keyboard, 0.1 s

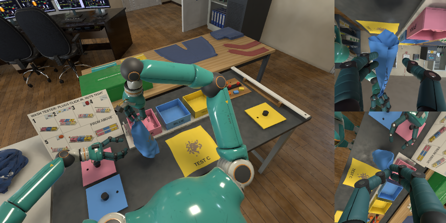R -174 496 462, -19 98 6, -83 -19 52, 0, tips 0 -7 144, 12 6 145, -12 7 146. L -273 667 446, 86 31 41, -43 0 90, 52, tips 0 36 145, 12 -34 147, -12 -34 147. Base. Camera 850, -6 71 70, 100 9 0

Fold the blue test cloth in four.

R> d1 w1 k1 e3 L> f1
